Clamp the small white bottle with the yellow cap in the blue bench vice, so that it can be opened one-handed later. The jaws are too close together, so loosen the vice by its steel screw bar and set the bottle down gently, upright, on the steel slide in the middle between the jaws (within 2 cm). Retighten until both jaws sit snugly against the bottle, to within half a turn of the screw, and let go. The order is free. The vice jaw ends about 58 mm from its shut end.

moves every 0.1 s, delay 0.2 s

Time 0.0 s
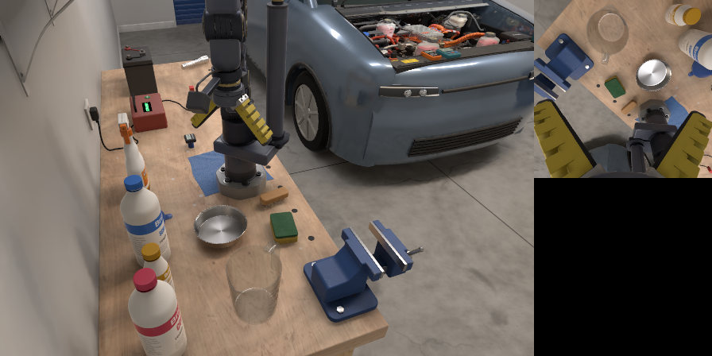C538 R484578381500600501410500543088e482530429

hold
R510505503500498500500
R524513508500495500500
R537520513500493500500
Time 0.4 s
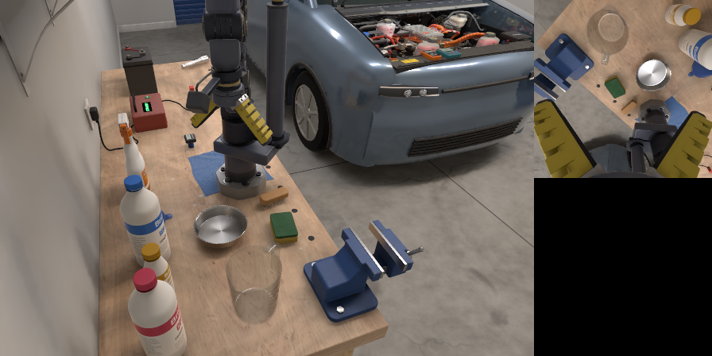C538 R486579382500600501409500542088e483530429

R546525517500491499500
R550527517499490499500
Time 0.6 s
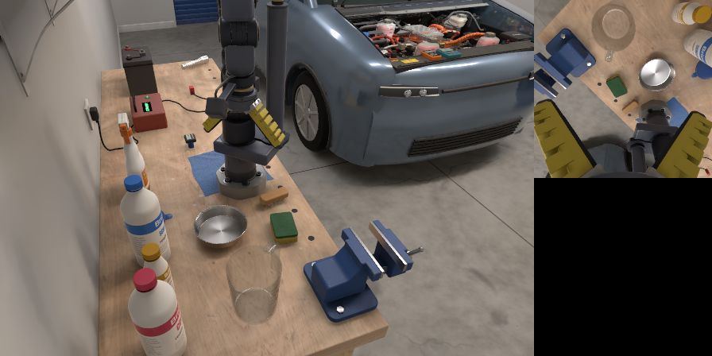C538 R493583384500600501407500537088e488530432

R552529517500489499500
R552529518500488499500
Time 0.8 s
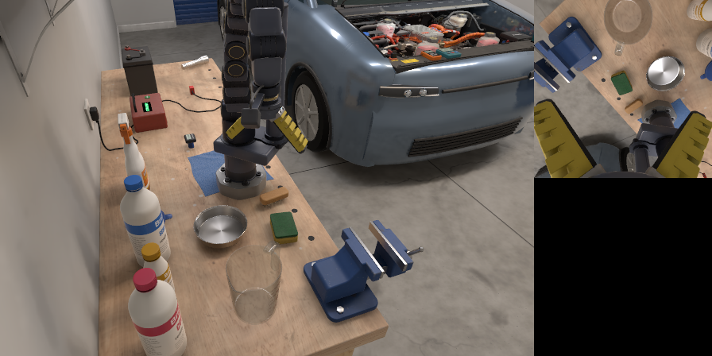C538 R504589388501600500404500530088e495531435

R552529518500487499500
R551529518500487499500
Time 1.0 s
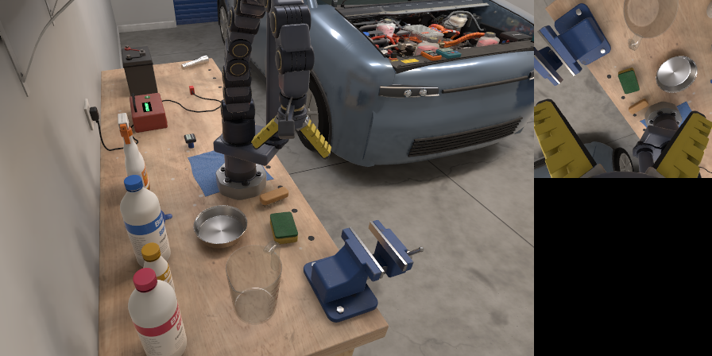C538 R519598393501600501402501518088e502533437

R552530517499486499500
R552531518500486499500
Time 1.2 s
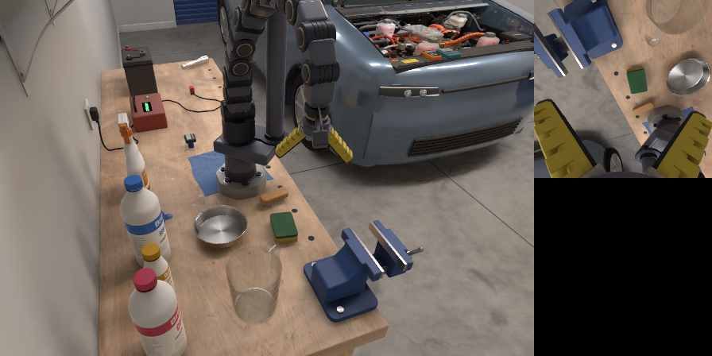C538 R530604397502600500400502508088e510536438

R551532518500486499500
R551532517500486499500
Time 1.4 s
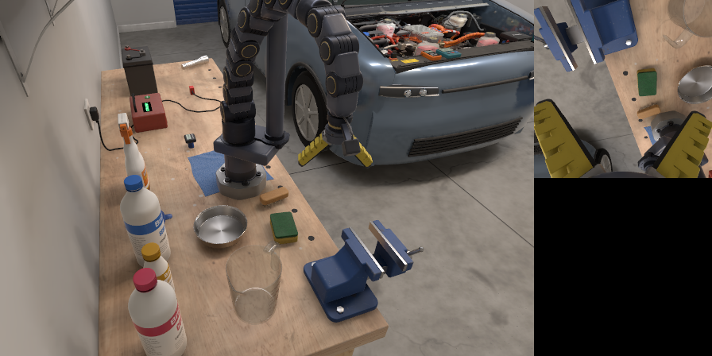C538 R539609400502600500400502500088e517540439

R550531517500486498500
R549533518500486499500
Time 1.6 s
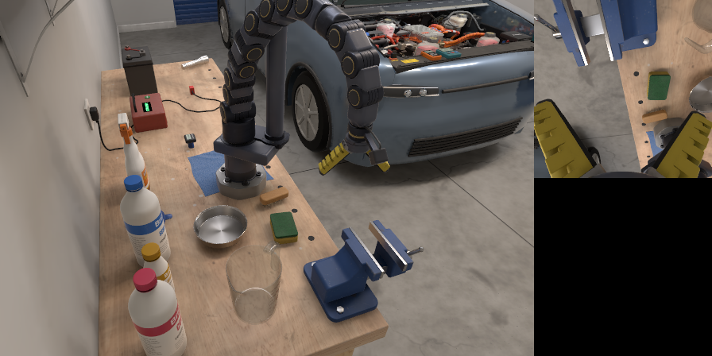C538 R553618404503600501401503487088e525544440

R549534517499487499500
R549534516499487499500
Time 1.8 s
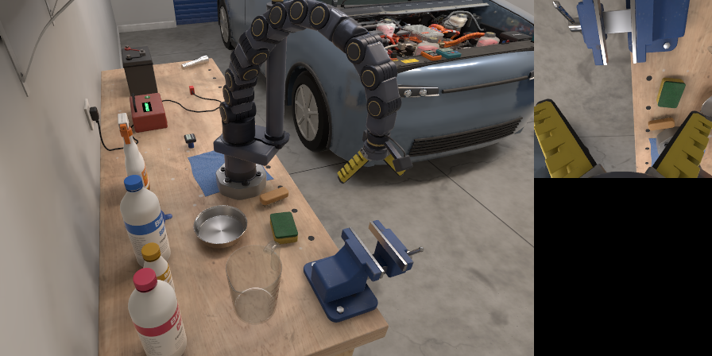C538 R561624408503600501402503479088e533550441

R549535516500488499500
R546536516500489499500
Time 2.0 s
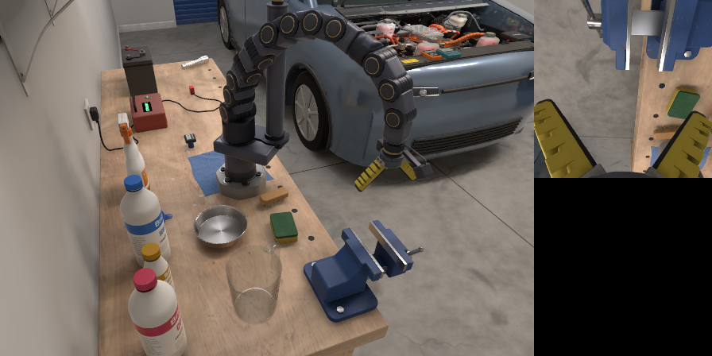C538 R572631411503600501405503469088e540556441

R543536515500489498500
R534535512500491499500
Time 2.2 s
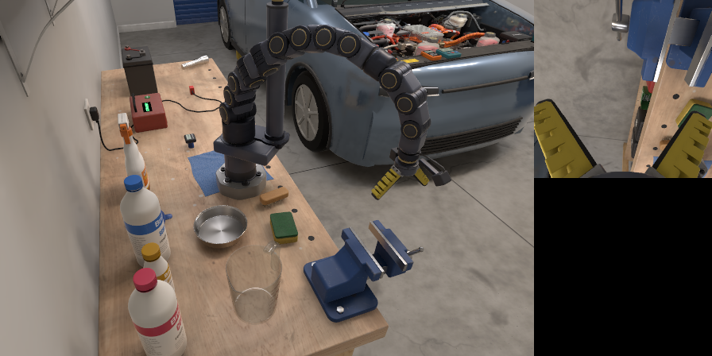C538 R582639415504600501408504461088e547564440

R525531509500493499500
R515521505500495499500
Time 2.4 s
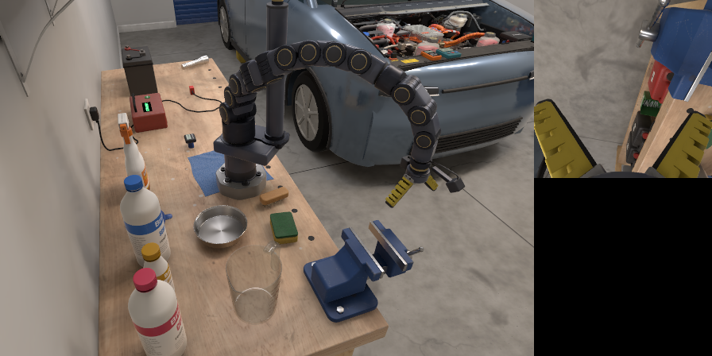C538 R590647418504600502411505454088e552573439

R505509502
hold
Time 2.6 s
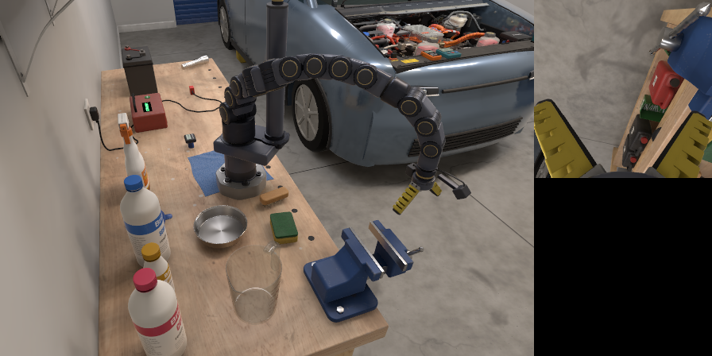C538 R594652419505600502413505451088e554578439

R499500499500500500500
hold
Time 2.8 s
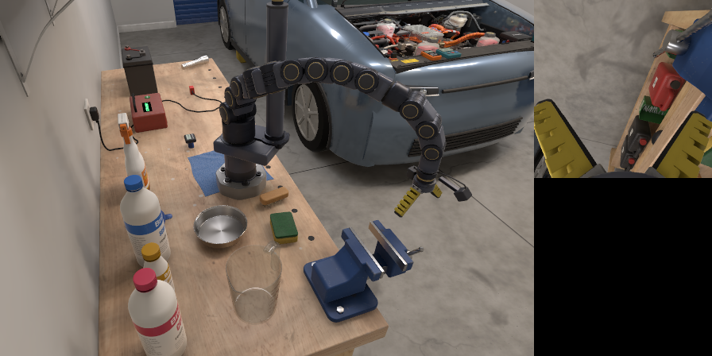C538 R594652419505600502413505451088e554578439

R508504503499500500500
R522510509496500499500
R527519504492499499500
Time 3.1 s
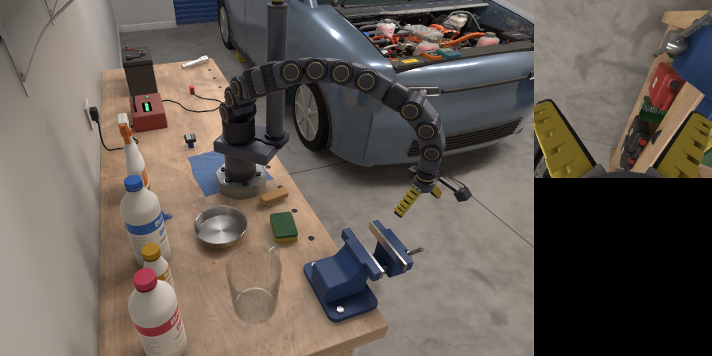C538 R594653419505600501413505450088e555579439

R523528491488499498500
R516532482487500497500
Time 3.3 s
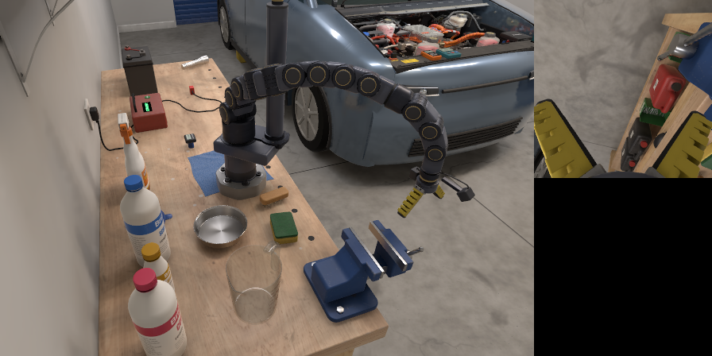C538 R600656421506600497414504450088e559585440

R511532478488500497500
R498521479492499498500
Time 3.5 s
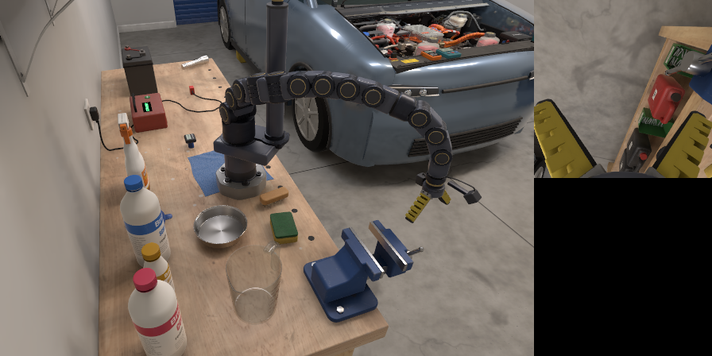C538 R604662418507599488414500449088e561592440

R480504484497500500500
R482495482496501498500
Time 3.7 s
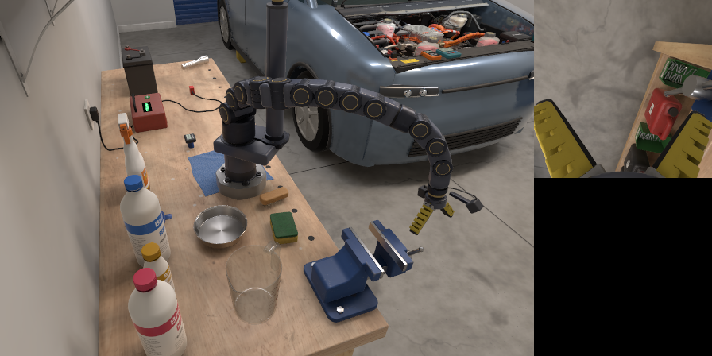C538 R606669413509598480414498449088e561596438

R498497477492500493500
R507506474491500492500
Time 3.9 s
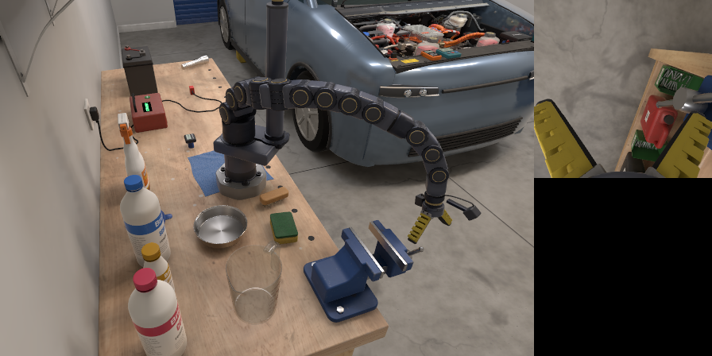C538 R601669410509597478414497449088e559593438

R509513475493500495500
R513517490495500498500
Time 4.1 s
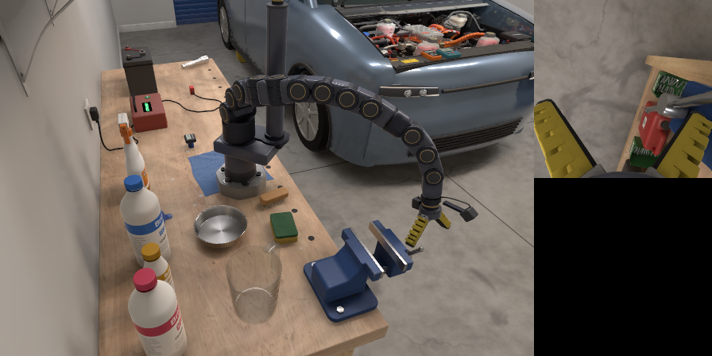C538 R602669405515595472414498450088e558594437

R518519517
R512531536500499503500
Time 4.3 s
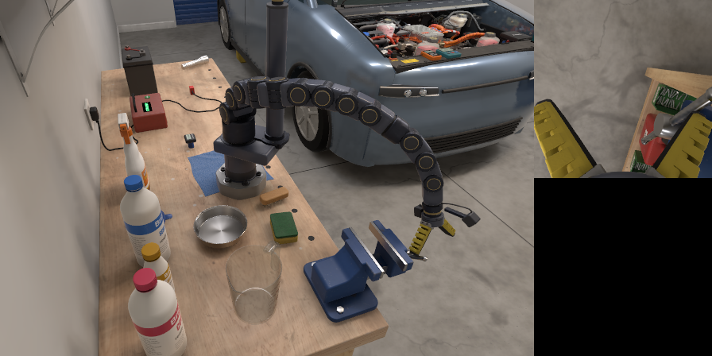C538 R604672400517593467413498450088e559600435

R497545536501499508500
R483547524500500508500
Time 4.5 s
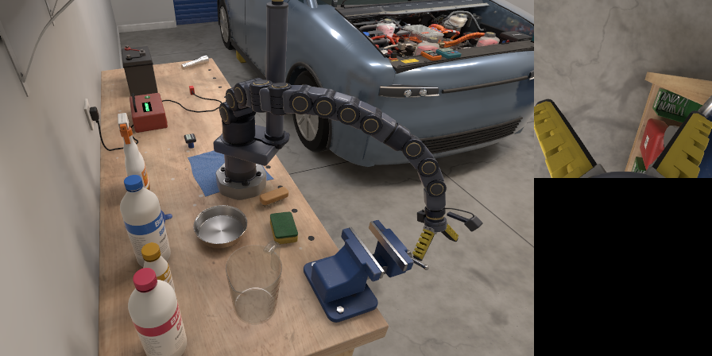C538 R608677406517593466413497450088e562605439

R475535505497500503500
R475513503501500505500
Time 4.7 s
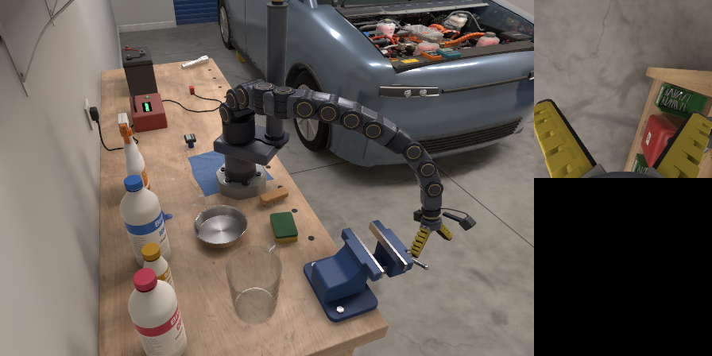C538 R606688413510594467414492449088e564612442

R480491517510500512500
R490472523515499512500e502473501
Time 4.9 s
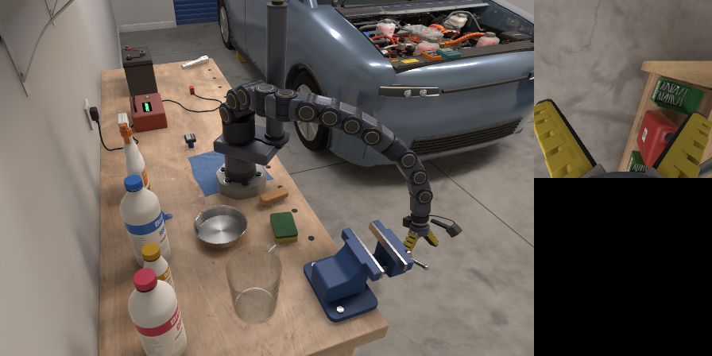C538 R599694413508593465414489450088e563612442

R495461519515499509500
R500456505509500504500
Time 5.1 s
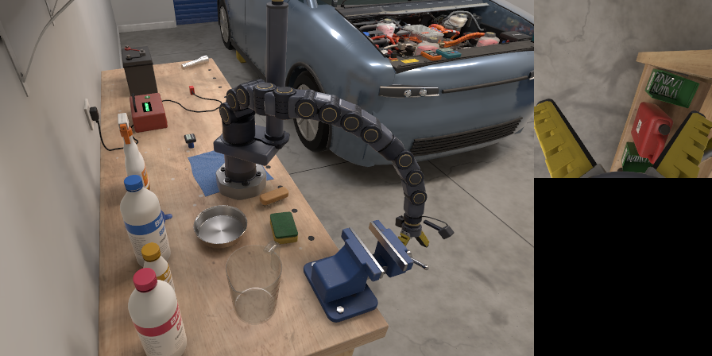C538 R596691417500597474416486448085e563607442

R505457487502502499500
R511463473496503491500
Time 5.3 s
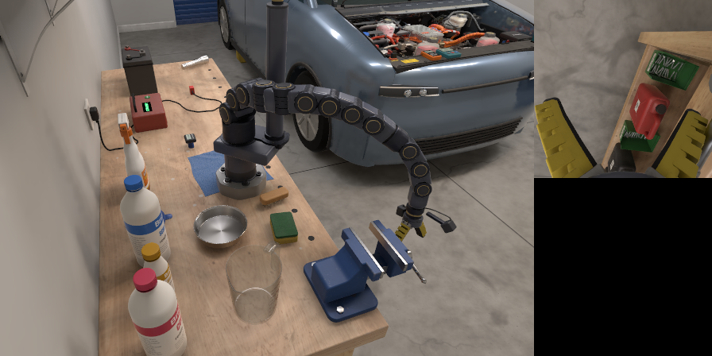C538 R596682421495599484417488446083e562600441

R515471461490503483500
R517486456487502484500
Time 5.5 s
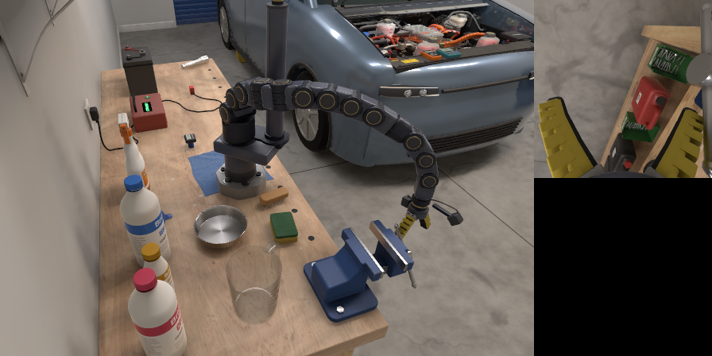C538 R598674417499599485416491447083e561595439

R517503455486500490500
R517515476489499495500
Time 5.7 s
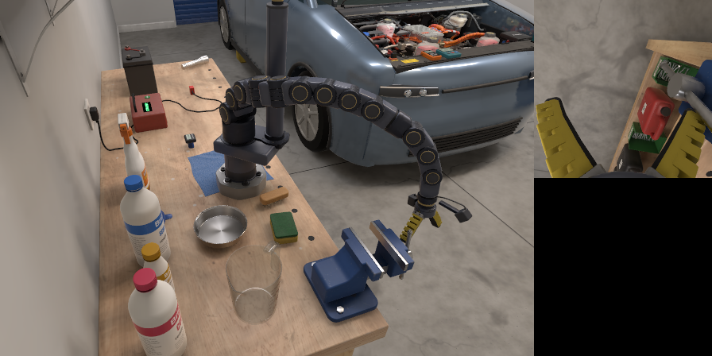C538 R601670410511597478413499450084e559594437

R518519510
R513531534499499503500
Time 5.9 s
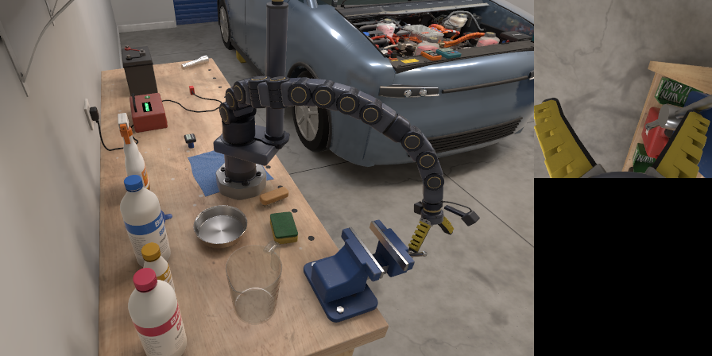C538 R604672401517594469413499451087e560600435

R498545537500499509500
R483549524499500509500
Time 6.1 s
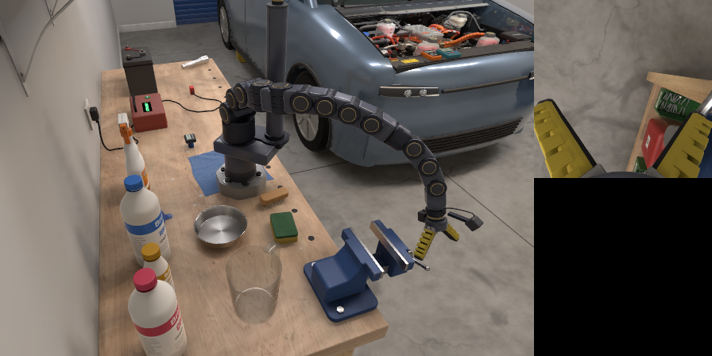C538 R608677406517593467414498450088e563605439

R474535503497500503500
R474514503502500504500
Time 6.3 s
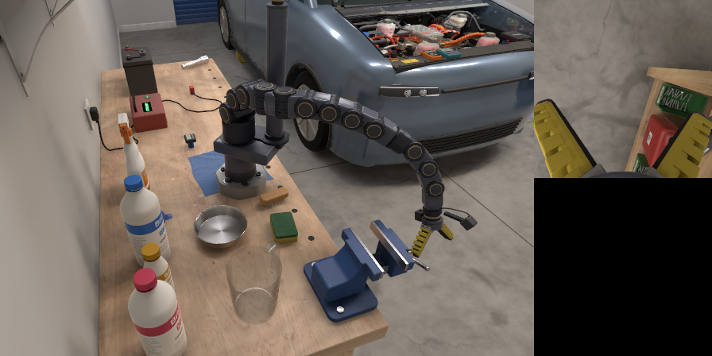C538 R607688414510594467414492449088e565612442

R480491518510500512500
R490472523514499513500
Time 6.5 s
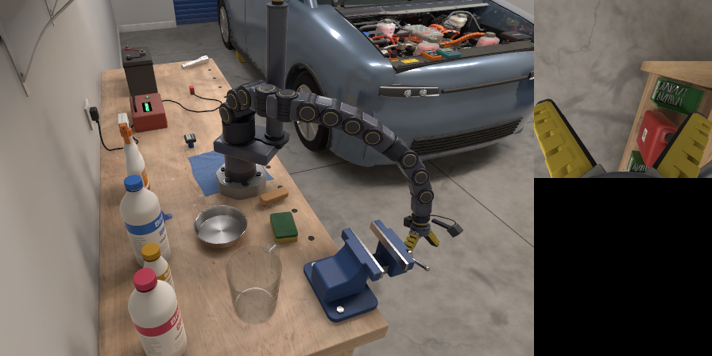C538 R600694413508593465414489450088e563612442

R495461518515499509500
R501457505510500503500
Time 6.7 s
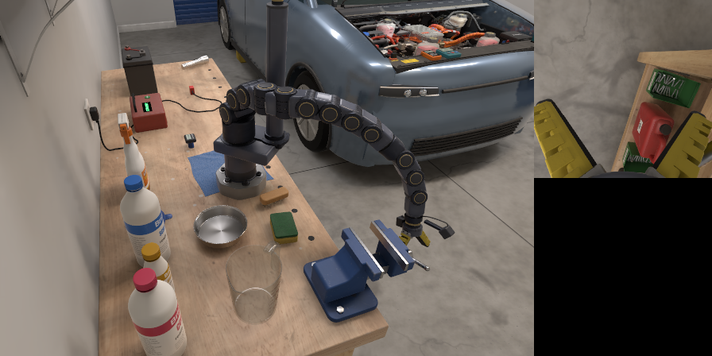C538 R597690417499597474416485448084e563607442

R506458488503501498500e497470494
R511462472495503491500e495473493
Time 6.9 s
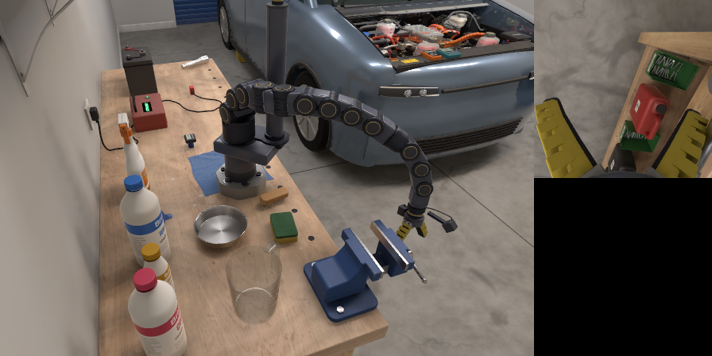C538 R596682421495599484417487446084e562601441

R516469461489503484500e491478492
R517486455487502484500
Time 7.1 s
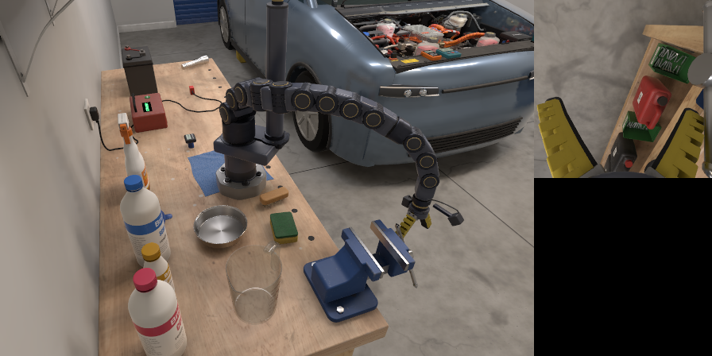C538 R598674418499599486416492447083e561596439

R517503455486501489500
R517515476489500495500
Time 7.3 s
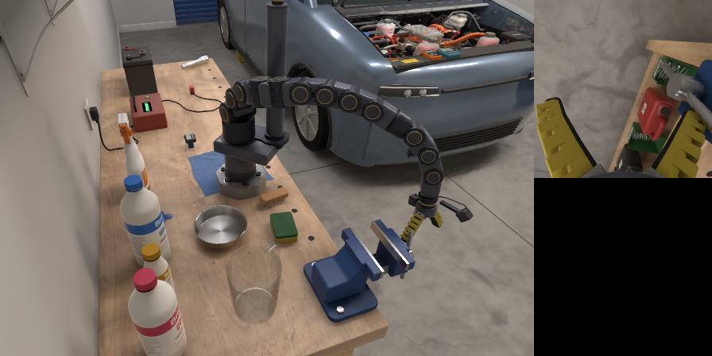C538 R603670408514596476413500450085e560594437

R519519510
R513530534499498503500
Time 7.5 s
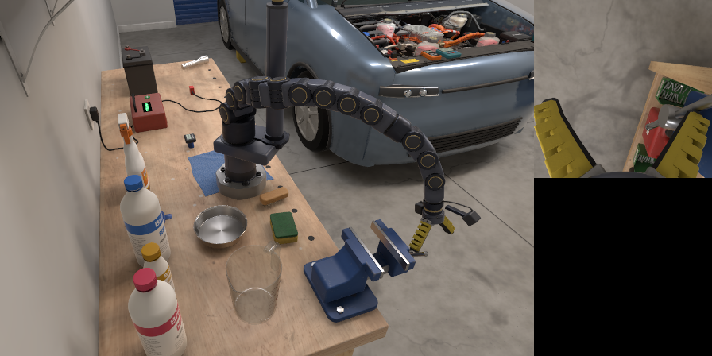C538 R605672401517593468413499451087e560600435

R497546537500499509500
R483548525499500509500
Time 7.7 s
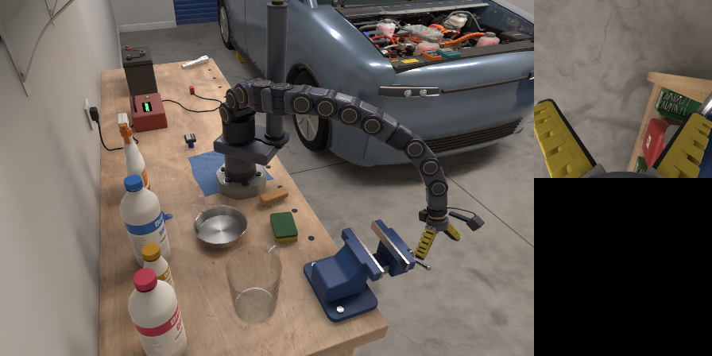C538 R609677406517593467413498450088e563605439

R475535504497500503500
R474513503502500505500
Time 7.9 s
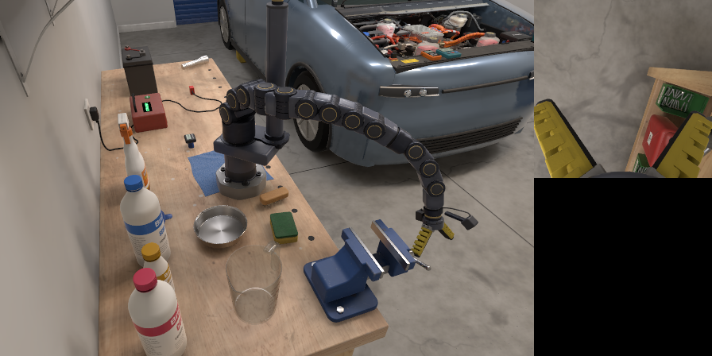C538 R607688414510594467414492450088e565612443

R479487519512500512500
R489467523516499513500
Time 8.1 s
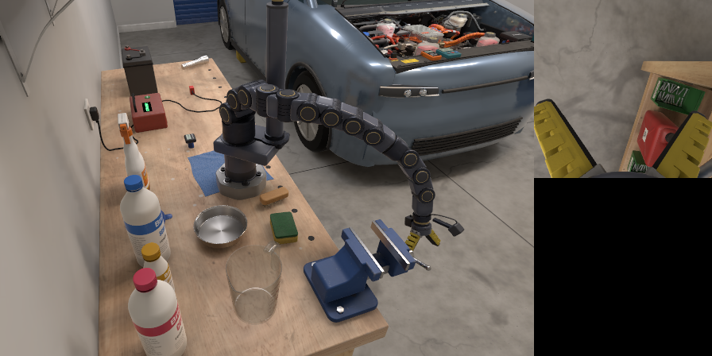C538 R601694414508593465414489450088e564612443

R496456516514499509500
R504452497507501501500
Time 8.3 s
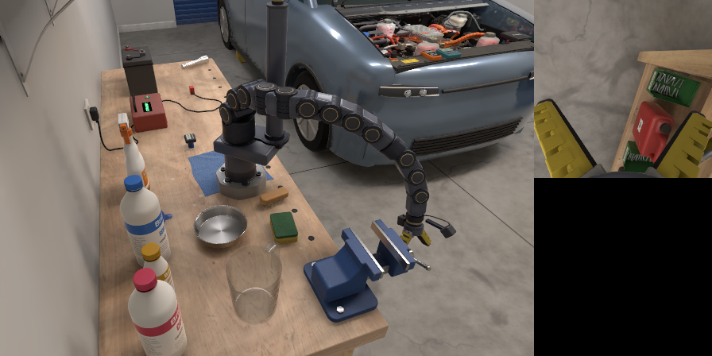C538 R598689418499597475416486448084e563607442

R511454476499502492500
R516465461490503486500
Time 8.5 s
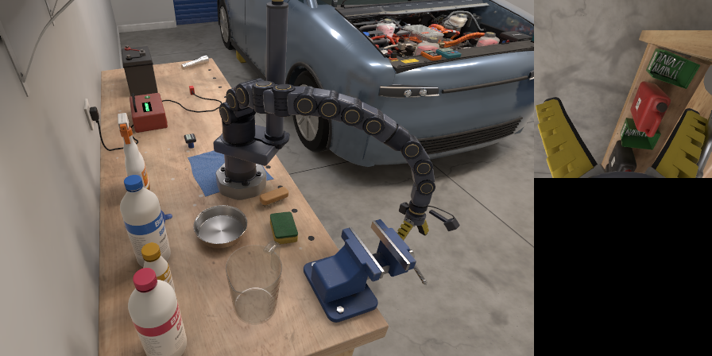C538 R597680421495599485417488446083e562600440

R519482451482502483500
R518497455484500487500
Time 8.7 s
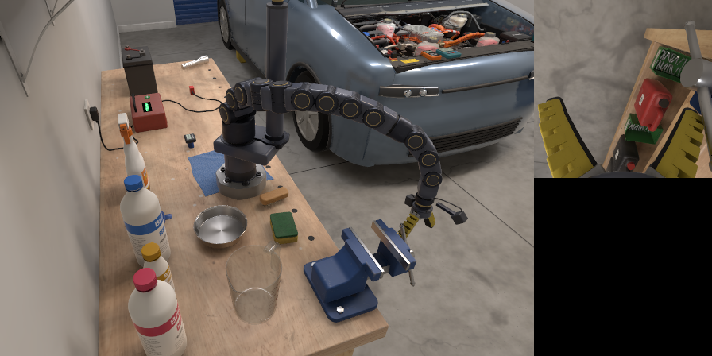C538 R600672415503599483415494448083e560596438

R512505464491499494500
R514508487
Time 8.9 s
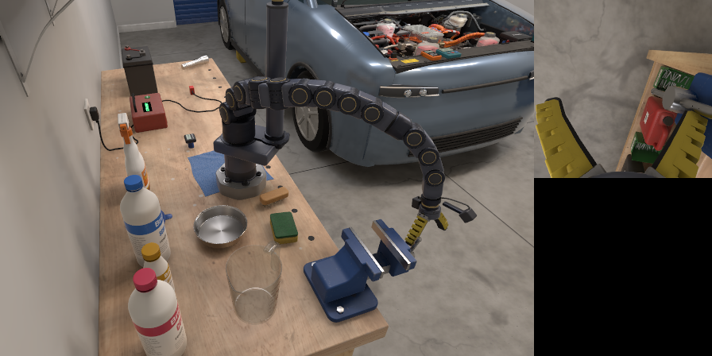C538 R604671405515594470413498450086e560597436

R521498502
R519494509
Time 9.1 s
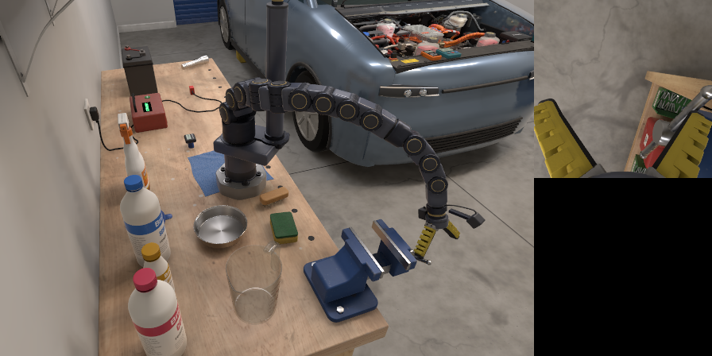C538 R606673399517593467413498450088e560602434

hold
R501499501
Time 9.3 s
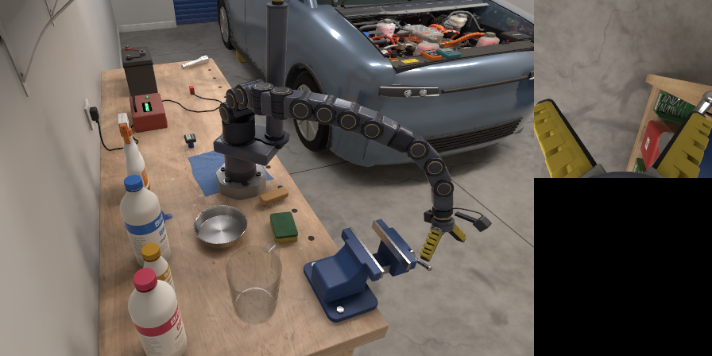C538 R611672401517593467413498450088e562605435

hold
R500500500500500499468
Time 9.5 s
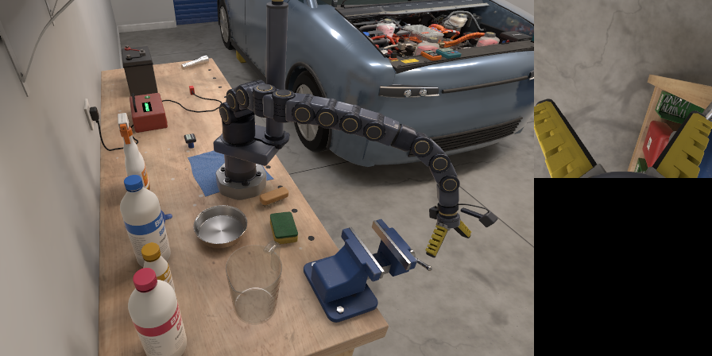C538 R612671401517593466414498450088e563605435

R501489502
R501471506500500500500
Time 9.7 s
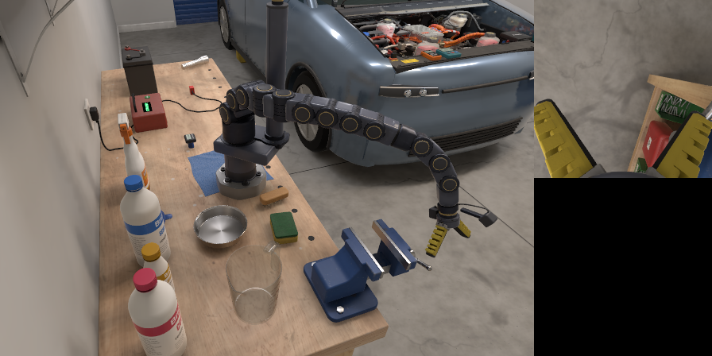C538 R612671401518592466414498450088e562604435

R497455508500501500500e497459510
R492447508501504500500e494451512
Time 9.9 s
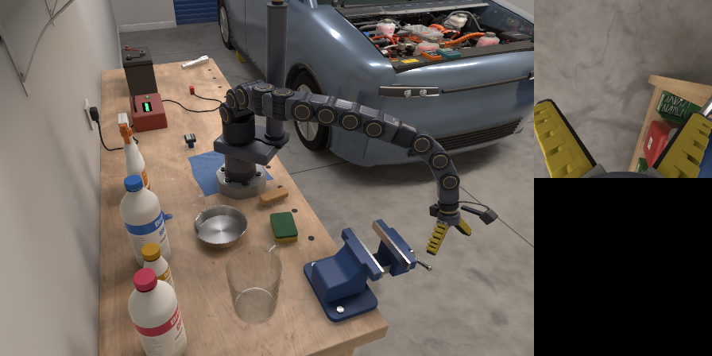C538 R612663403518592466413498450088e562600436

R479449502502508500500e486451510
R463460495503511499500
